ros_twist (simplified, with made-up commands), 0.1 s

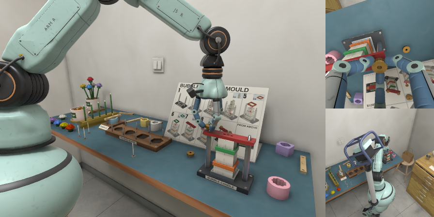R 90 -544 973, 0 0 -100, 96 27 0, 24, tips 0 -20 147, 17 9 147, -18 11 146. Base. Camera -466 -466 1174, 96 13 -26, 13 -99 -2

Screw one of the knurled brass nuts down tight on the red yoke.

twist: {linear: {x: 0.077, y: -0.030, z: 0.000}, angular: {x: 0.00, y: 0.00, z: 0.00}}
gripper: {position: 0.018}
thumb: {thumb_x: 0.000, thumb_y: -0.047, thumb_z: 0.020}
index: {index_x: 0.055, index_y: 0.035, index_z: 0.025}
middle: {middle_x: -0.040, middle_y: 0.034, middle_z: 0.019}
cmd_vel: {linear: {x: 0.000, y: 0.000}, angular: {z: 0.00}}
